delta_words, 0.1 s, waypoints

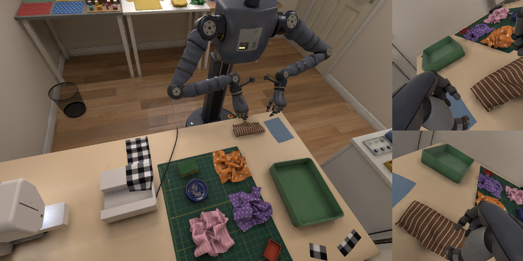R 335 835 721, 22 97 -2, 26 -8 -96, 18, tips 15 23 124, 15 70 125, 7 43 74, -10 40 66, -22 40 60. L 506 841 765, -20 95 -22, -10 20 97, 19, tips 15 -23 125, 15 -70 125, 7 -43 74, -10 -40 66, -21 -39 60. Base. Camera 1677, 6 81 58, 100 -8 0

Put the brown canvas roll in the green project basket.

R right 9 up 5 near 8 tipaway 3 cw 1 tipleft 4 close 1t500499500i500500500m500500500r500500500l500500500 L right 23 up 2 near 2 tipaway 2 cw 2 tipright 3 close 1t500501500i500500500m500501499r500500500l500500500 B500500500
